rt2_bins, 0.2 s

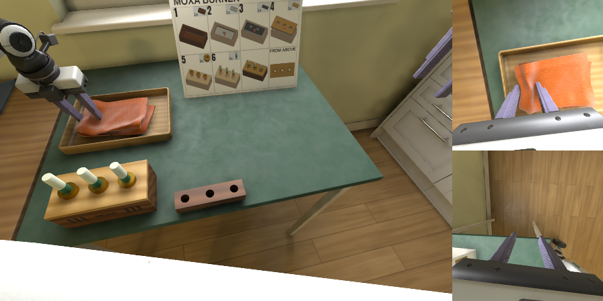R 582 -425 997, 0 0 -100, -97 -22 0, 60. L 532 475 842, 17 5 -98, 28 -96 0, 44. Base. Head 6 55. Camera 142 8 1282, 57 6 -82, 11 -99 0

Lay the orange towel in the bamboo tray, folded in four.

0 128 128 128 128 128 128 135 124 128 142 128 128 128 167 128 128 128 128 128
